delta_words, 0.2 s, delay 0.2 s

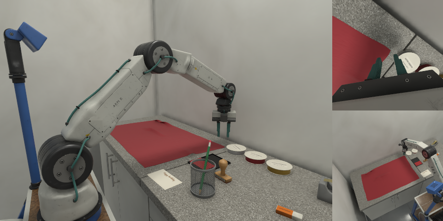R 281 333 978, 0 100 0, 97 0 -25, 34. Camera 402, -1 20 98, 100 3 0

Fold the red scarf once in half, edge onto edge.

R left 4 down 43 away 2 tipleft 2 open 10
